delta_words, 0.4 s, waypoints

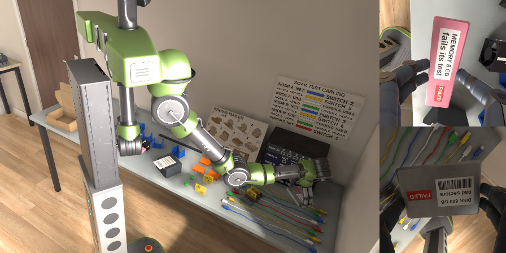R 564 903 892, 8 100 2, 22 0 -97, 105, tips 0 -63 146, 12 59 147, -12 59 147. L -263 1038 1373, 0 100 0, 48 0 88, 37, tips 0 27 145, 12 -26 146, -12 -27 146. Base. Camera 1143, 4 54 84, 100 -7 0

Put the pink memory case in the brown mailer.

R left 94 down 13 near 14 cw 9 close 15t500513502i500488501m500487501 L right 23 up 32 away 89 cw 8 close 15t500488496i500509498m500511497 B500500500
